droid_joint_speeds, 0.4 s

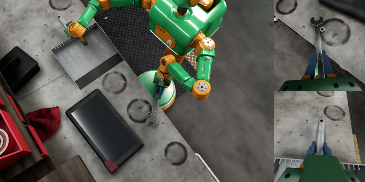R joints 84 49 -86 68 -129 104 -70, 414 -432 1061, -7 -62 -78, -100 10 1, 26. L joints 96 40 -105 141 -116 99 134, 329 165 1034, 40 25 -88, 54 -84 0, 18. Torso joints 902. Camera 722 304 2207, -27 -19 -94, -71 70 6

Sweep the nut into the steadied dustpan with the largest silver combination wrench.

[0.01, 0.00, 0.00, 0.00, 0.00, 0.01, 0.00, 0.74, 0.07, 0.18, -0.07, 0.05, -0.20, -0.33, -0.74, 1.00, -0.002]
